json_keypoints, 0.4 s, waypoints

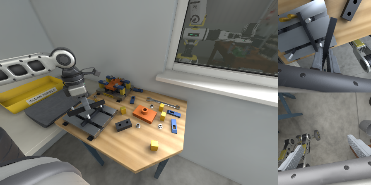R 269 -419 206, 0 0 -100, -7 -100 0, 110. L 280 372 154, -5 -8 -100, -54 -84 9, 11. Base. Camera 118 37 457, 71 34 -61, 43 -90 0
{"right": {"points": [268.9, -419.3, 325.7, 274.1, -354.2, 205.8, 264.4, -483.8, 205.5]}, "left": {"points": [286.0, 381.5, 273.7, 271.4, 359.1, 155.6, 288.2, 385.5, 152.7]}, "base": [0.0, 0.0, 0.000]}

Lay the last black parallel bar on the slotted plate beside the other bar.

{"right": {"points": [268.8, -419.4, 325.6, 274.0, -354.3, 205.8, 264.3, -483.9, 205.4]}, "left": {"points": [303.9, 452.7, 262.4, 302.4, 440.5, 142.6, 304.7, 460.4, 142.3]}, "base": [-0.2, 0.0, 0.000]}
